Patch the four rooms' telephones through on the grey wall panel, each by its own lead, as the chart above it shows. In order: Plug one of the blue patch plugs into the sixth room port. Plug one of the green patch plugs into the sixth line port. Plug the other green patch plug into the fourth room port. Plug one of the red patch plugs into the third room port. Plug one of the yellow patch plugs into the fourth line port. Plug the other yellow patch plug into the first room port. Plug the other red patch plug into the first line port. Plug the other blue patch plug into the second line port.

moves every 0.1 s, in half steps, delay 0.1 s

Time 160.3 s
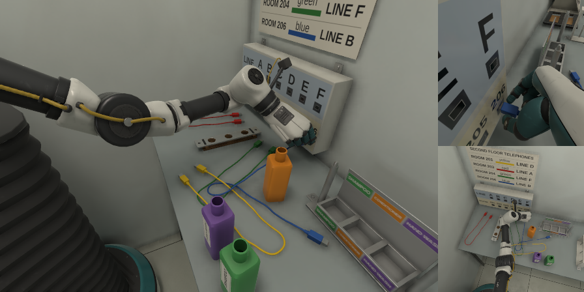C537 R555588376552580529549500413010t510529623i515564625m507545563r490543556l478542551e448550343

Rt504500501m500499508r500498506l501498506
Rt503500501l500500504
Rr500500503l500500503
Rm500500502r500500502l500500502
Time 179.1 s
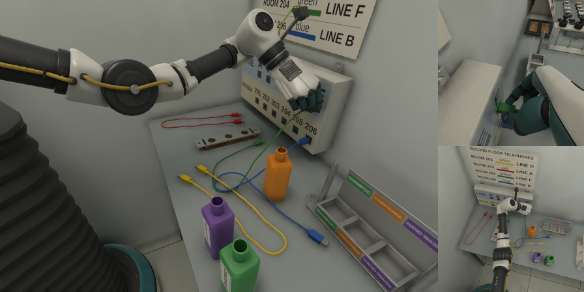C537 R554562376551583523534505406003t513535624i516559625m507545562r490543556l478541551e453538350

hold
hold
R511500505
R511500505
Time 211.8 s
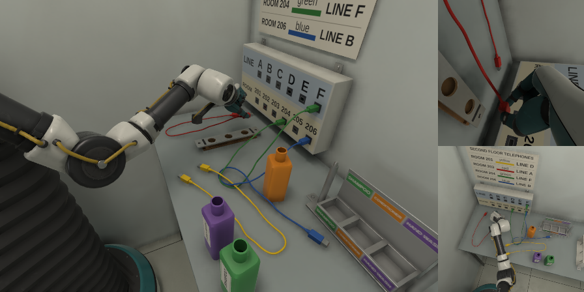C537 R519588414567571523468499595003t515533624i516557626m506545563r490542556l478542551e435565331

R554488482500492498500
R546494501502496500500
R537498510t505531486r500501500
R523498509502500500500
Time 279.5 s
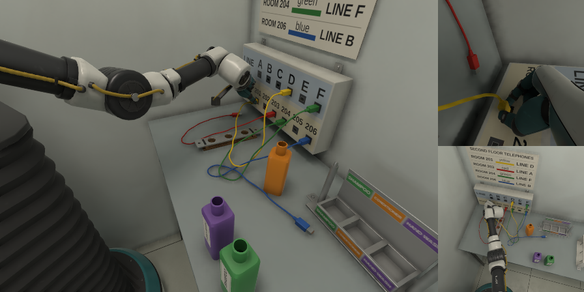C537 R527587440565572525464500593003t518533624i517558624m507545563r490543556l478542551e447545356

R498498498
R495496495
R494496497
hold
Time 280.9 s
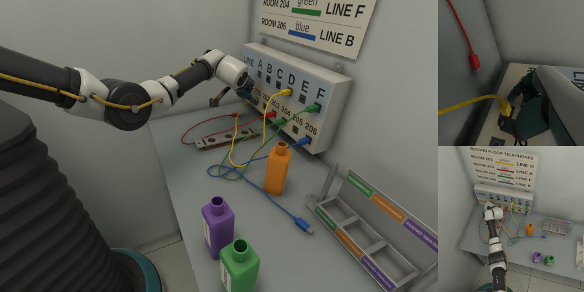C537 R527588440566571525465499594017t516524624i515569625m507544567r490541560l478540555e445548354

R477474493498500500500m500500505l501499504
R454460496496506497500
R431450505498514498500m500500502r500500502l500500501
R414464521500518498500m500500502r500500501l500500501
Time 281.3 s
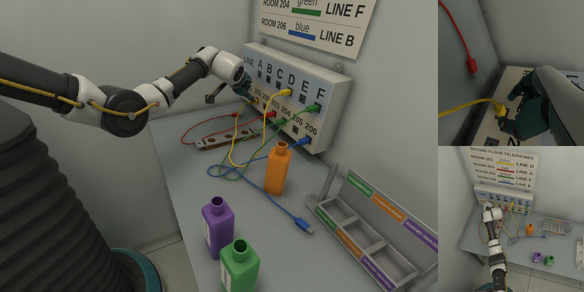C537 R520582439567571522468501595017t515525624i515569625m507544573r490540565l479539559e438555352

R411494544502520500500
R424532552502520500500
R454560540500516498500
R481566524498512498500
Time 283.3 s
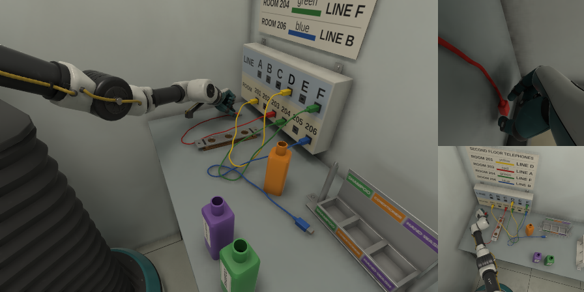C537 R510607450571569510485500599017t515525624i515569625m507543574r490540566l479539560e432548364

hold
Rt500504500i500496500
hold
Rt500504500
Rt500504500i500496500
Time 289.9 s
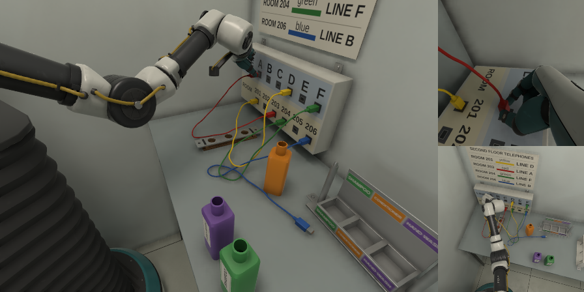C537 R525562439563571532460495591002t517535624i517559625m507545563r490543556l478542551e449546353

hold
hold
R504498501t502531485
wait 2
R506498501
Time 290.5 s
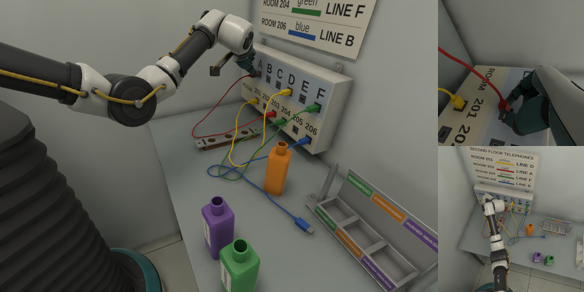C537 R526562440563571532460495591002t517535624i517559625m507545563r490543556l478542551e449546353

R510498501
R514498502
R516498502
R516498502
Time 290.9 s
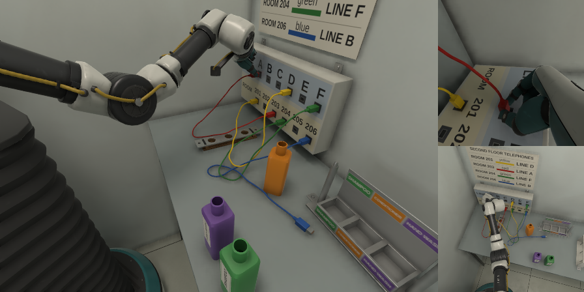C537 R526562440563571532460495591002t517535623i517559625m507545563r490543556l478542551e450545353

R518498502
hold
R520500505
hold
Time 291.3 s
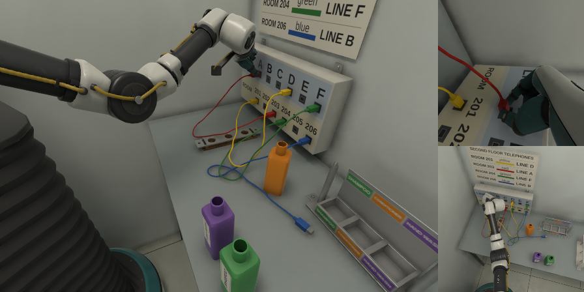C537 R526562440563571532459495591002t518535623i517559625m507545563r490543556l478542551e450544353

R520498505
R516498504
R515498506
R517498508
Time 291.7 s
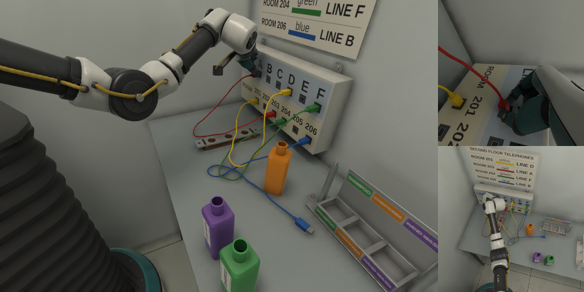C537 R527562440563571532459495591002t518535623i517559625m507545563r490543556l478542551e451543354

hold
R517500508
R519500509
hold
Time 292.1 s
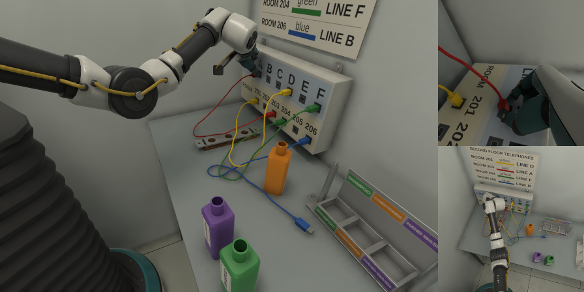C537 R528562440563571532459495591002t519535623i517559625m507545563r490543556l478542551e451542354

hold
hold
R502500502500500500500
R500500502500502498500
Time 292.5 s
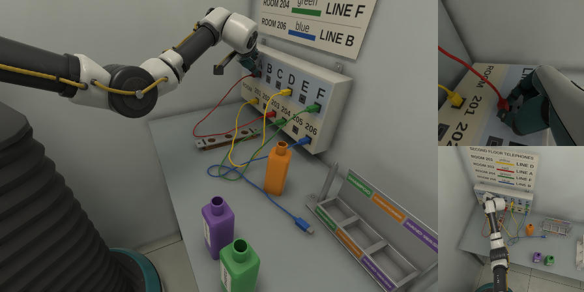C537 R528562440563571532459495591002t519535623i517559625m507545563r490543556l478542551e451542355

R498500502
R492498499
R494498499
hold
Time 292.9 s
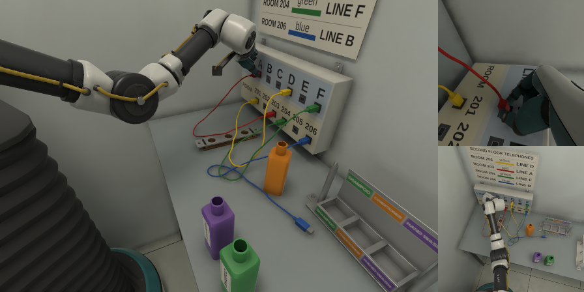C537 R527562440563571531460495592002t518535623i516559625m507545563r490543556l478542551e450544353

hold
Rt501517494i503483493
Rt501500500i500499500
Rt500498500i500502500
Rt500496500i499504500
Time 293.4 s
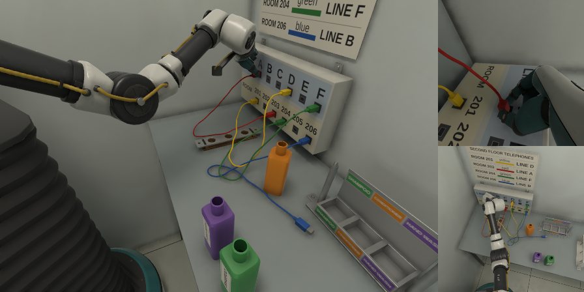C537 R527562440563571531460495592005t518533624i516561626m507545563r490543556l478542551e450545353

R496498499t499492500i499508500m500500502r500499502l500499501
Rt498491500i499508500m500499505r500500504l501497503
Rt498494500i499505500m499500506r500499503l501498506
Rm499500506r500498506l501499504
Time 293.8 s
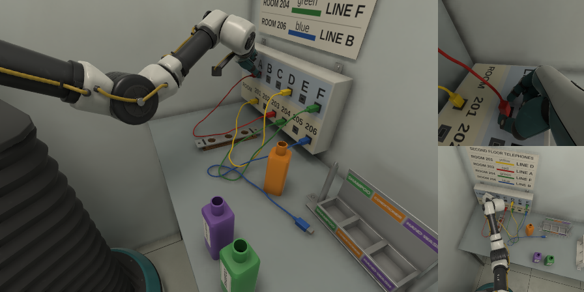C537 R527562440563571531460495592017t516524624i515569625m507544567r490542559l478540554e450545353

R490488497m499500506r500498505l500500503
R481478491m500499504r500500503l500500502
R467464487m500499503r500500502
R456452482m500500502r500500502l500500502
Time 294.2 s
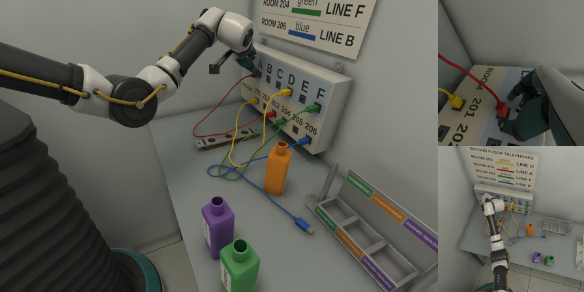C537 R525560439563571531460495592017t516524624i515569625m506543573r490541563l478540557e449546353

R454450482
R463460487r500500502
R477476493l501500501
hold
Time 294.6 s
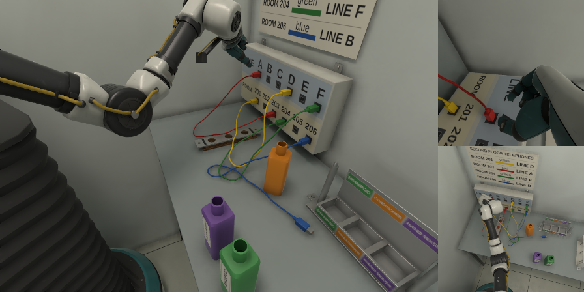C537 R517551436564570531460495592017t516524624i515569625m506543574r490541566l478540559e446550351

hold
R498496500
hold
hold
Rl500499500
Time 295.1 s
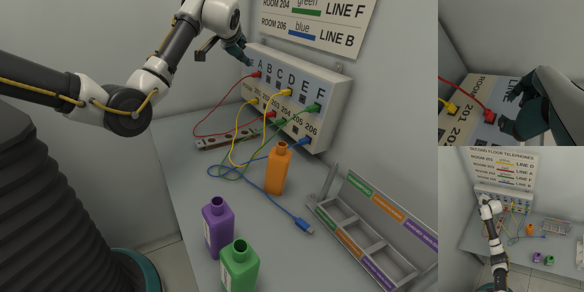C537 R517551436563571531460495592017t516524624i515569625m506544574r490541566l479539559e446550351

R496494499
hold
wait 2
B500501495
B502503482
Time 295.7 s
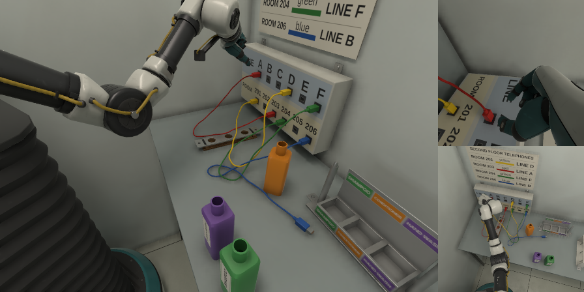C537 R517551436563571531460495592017t516524624i515569625m506544574r490541566l479539559e446550351

B504506465
B506508450
B507510441
B507510440
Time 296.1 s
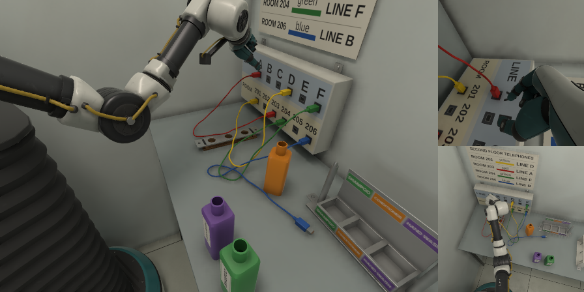C537 R527551419567571523472495596017t516524624i515569625m506544574r490541566l478539559e446550342

B506509447
B504507458
B502504475
hold
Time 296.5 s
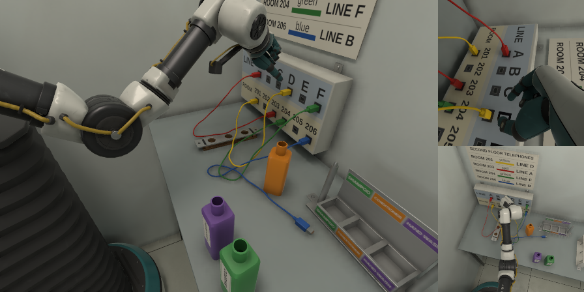C537 R537551398569571513486495599017t516524624i515569625m506544574r490541566l479539559e446550334

hold
hold
hold
R496496484498506502500
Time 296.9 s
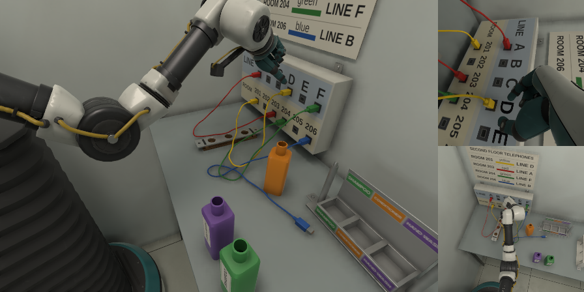C537 R537551397569571513486495599017t516524624i515569625m506544574r490541566l479539559e446550334

R497498462499514504500
R499500437499522504500
R501502421497530506500
R500502411497534506500
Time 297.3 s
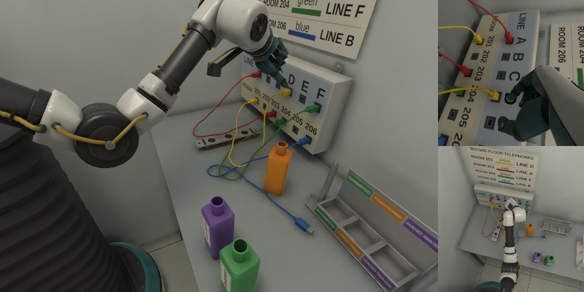C537 R537552387568573504498496600017t516524624i515569625m506544574r490541566l479539559e445554328

R498502409497536505500
R498502409499538504500
R499500407498538502500
R499502407496538501500
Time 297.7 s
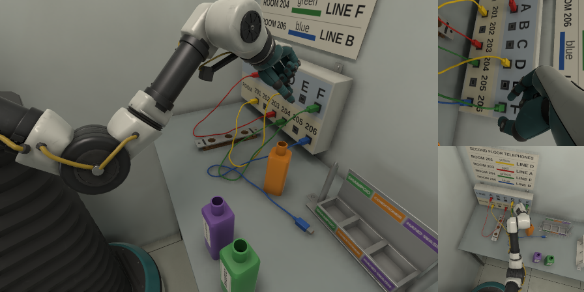C537 R537553367564575486525497597017t516524624i515569625m506544574r490541566l479539559e444558317

R499504409496538501500
R500506411498536498500
R501510409495536497500
R502522411495536497500
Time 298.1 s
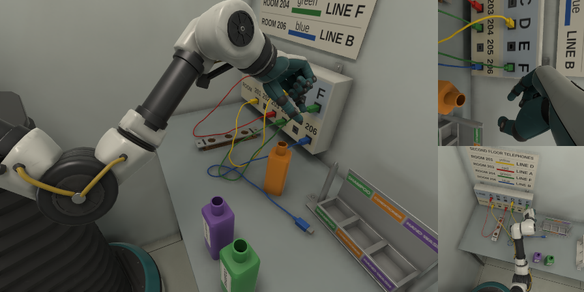C537 R538555347558575468549499587017t516524624i515569625m506544574r490541566l479539559e443560305

R502538413496536499500
R500556425496532503500
R500570441499528504500
R501576462500522502500
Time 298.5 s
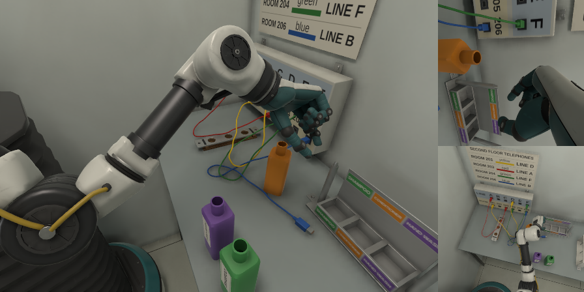C537 R539565329548574453569501572017t516524624i515569625m506544574r490541566l479539559e440562295

R501574476502516502500
R502570486504512501500
R503564494504508501500
R504562499
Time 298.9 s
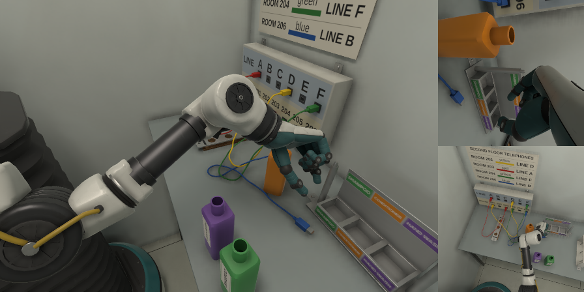C537 R539579324541576450577501564017t516524624i515569625m506544574r490541566l479539559e437564294

R503556504502502500500
R503548506
R501538504500500498500
R500518502500498498500
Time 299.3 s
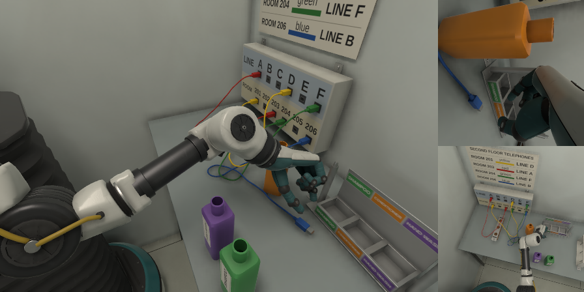C537 R540592324540577450578500562017t516524624i515569625m506544574r490541566l479539559e434566296

hold
hold
hold
R496514503
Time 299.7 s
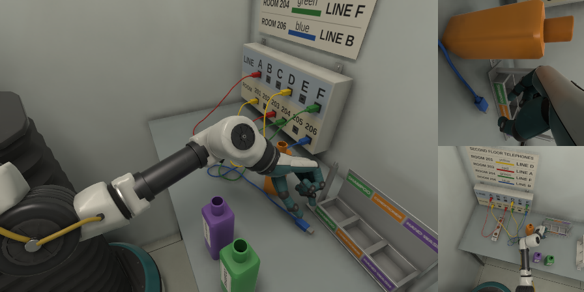C537 R541594324541577450578500563017t516524624i515569625m506544574r490541566l479539559e433567297

R496532503
R496542503
R498540500
R498534498
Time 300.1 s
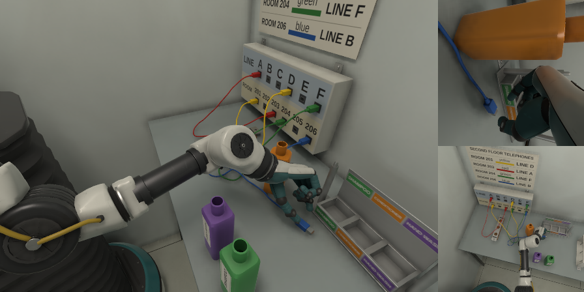C537 R540602325540577450578500563017t516524624i515569625m506544574r490541566l479539559e432568298

R498526498
R498512498
hold
R498496500
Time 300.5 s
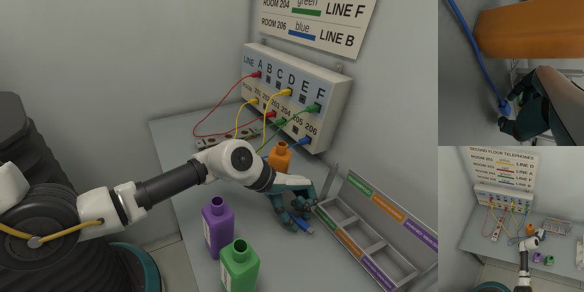C537 R541607324541577450578500563017t516524624i515569625m506544574r490541566l479539559e431568299

Rt500503501i500495500
hold
Rt500504500i500495500
Rt499505500i500495500
Rt499505500i500495500
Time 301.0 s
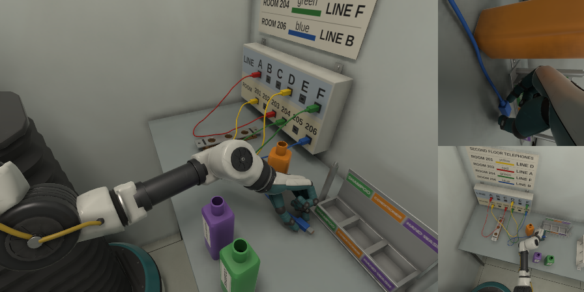C537 R541607324541577450578500563012t516527624i515564626m506544574r490541566l479539559e431568299

Ri500494500
Rt500505500i501494500
Rt500505500
Rt501513496i502488496m500500499r500500499
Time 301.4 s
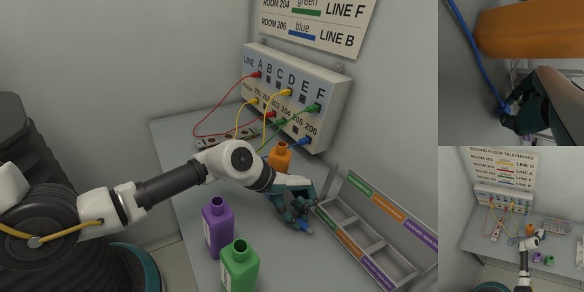C537 R541607324541577450578500563006t515531625i516560626m506544574r490541566l479539559e431568299

Rt503525490i504476489m500500497r500500497l501501498
Rt505534483i507467481
Rm500500497r500500497l501501497
Rt505534484i506466481m500500497r500500497
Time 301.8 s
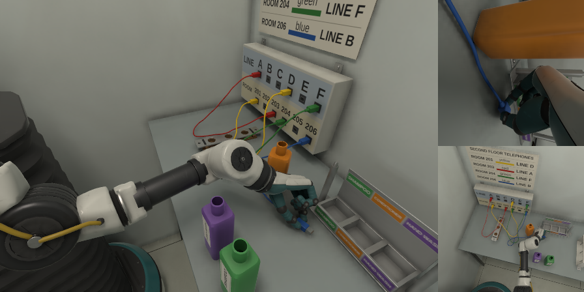C537 R541607324541577450578500563002t515534624i517558625m506544572r490541564l479540557e431568299

Ri507467482m500500497l500500498
Rm500500497r500500497l500500498
hold
Rm500500497r500500497l500501498
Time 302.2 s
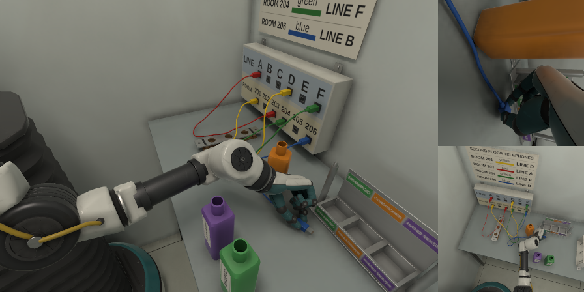C537 R541607324541577450578500563003t514533624i516557625m506544568r490540561l479540555e431568299

hold
R500496500m500500497r500501497l500501498
hold
Rm500500497l500501498
hold
Rm500501498r500501499
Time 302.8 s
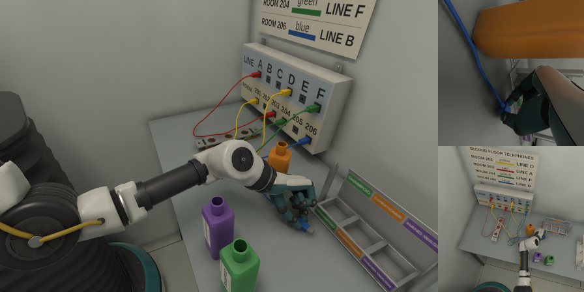C537 R541607324541577450578500563003t514533624i516557625m506544564r490541557l478541552e431568299

hold
R494488497502504500500
R487474492506508501500
R476458489508510503500
R466448489511510505500
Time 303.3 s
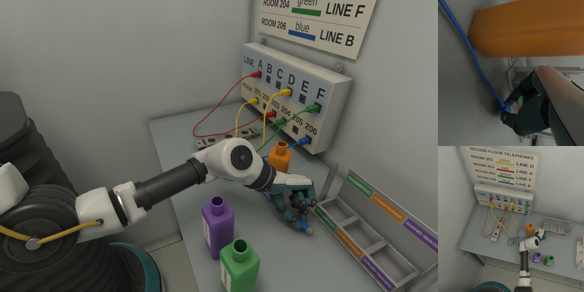C537 R540605323539578451579499561003t514533624i516557625m506545563r490542556l478542551e431568298

R459444494511508507500
R452442503509504507500
R445442512505500507500
R440444518499494508500
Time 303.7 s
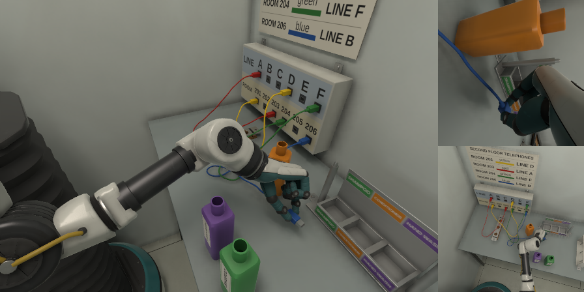C537 R532594322534583455582498557003t514533624i516557625m506545563r490542556l478542551e429568290

R439446527497488508500t507535484r499501499
R438446537497480506500
R438448549497474506500
R438452563499470506500
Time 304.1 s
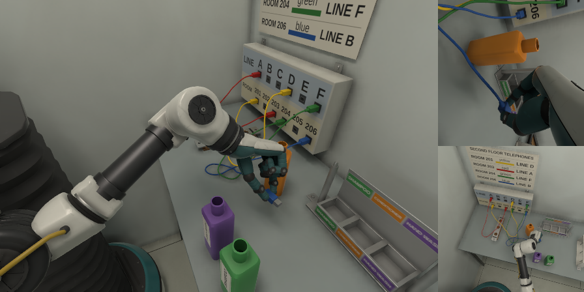C537 R518582328534584457576502565003t515533624i516558625m506545563r490543556l478542551e426570289

R443454572501466506500
R450458578503464504500
R457460583504462501500
R465466582504462501500
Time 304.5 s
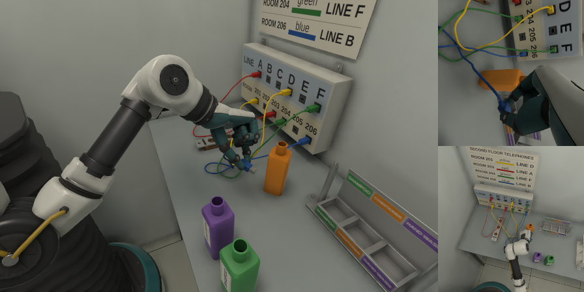C537 R507573344541585468557504582003t515533624i516558625m506545563r490543556l478542551e422573300

R475468582504462499500
R483470583506462497500
R488470587506462497500
R490472588506462497500
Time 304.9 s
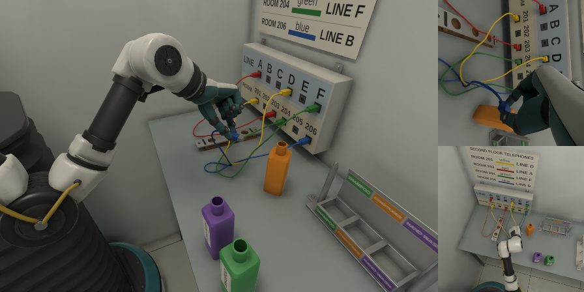C537 R503568359548585481536501593003t515533624i516558625m506545563r490543556l478542551e422573311

R494474588503464495500
R496476589503464494500
R503478593503464494500
R509480594503464492500
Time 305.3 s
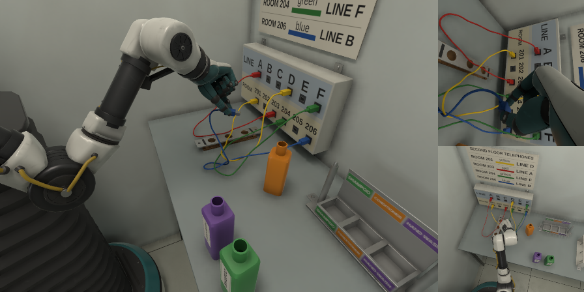C537 R502563379554584497509498600003t515533624i516558625m506545563r490543556l478542551e423570326

R517486597501464492500
R528492597501464492500
R538496598501466492500
R543500593501472492500
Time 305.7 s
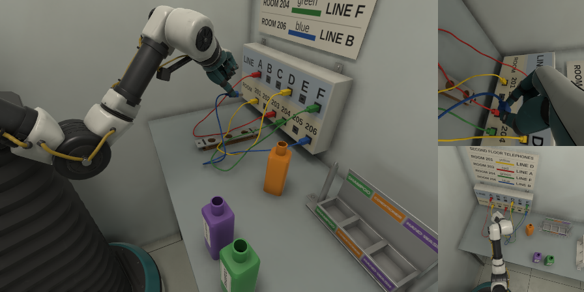C537 R507561402558581514480498598003t515533624i516558625m506545563r490543556l478542551e430560341

R546502586501476494500
R547502574501482494500
R548500554501488496500
R548502538
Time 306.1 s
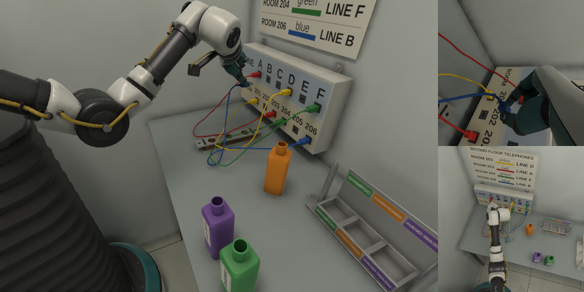C537 R516561418558579522466499594003t515533624i516558625m506545563r490543556l478542551e436550348

R546502524502498498500
R538500515
R525498507
R510496503
